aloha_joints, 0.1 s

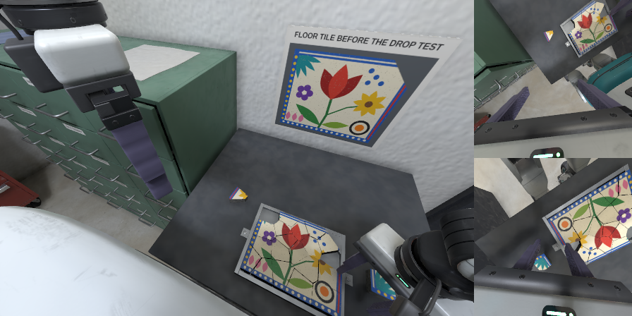R joints 79 52 -87 138 -99 91 -55, 296 -173 57, 0 0 -100, 63 77 0, 63. L joints -4 126 45 130 141 -91 31, 250 240 308, 0 0 -100, -44 -90 0, 128. Torso joints 330. Base. Camera 143 33 500, 63 29 -72, 41 -91 0
[-0.073, 2.193, 0.785, 2.276, 2.469, -1.593, 0.541, 1.00, 1.374, 0.902, -1.525, 2.403, -1.735, 1.583, -0.959, 0.49, 0.330, 0.000, 0.000, 0.000]

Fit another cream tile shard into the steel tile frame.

[-0.073, 2.194, 0.785, 2.277, 2.468, -1.592, 0.541, 1.00, 1.385, 1.012, -1.524, 2.352, -1.721, 1.557, -0.690, 0.49, 0.330, 0.000, 0.000, 0.000]
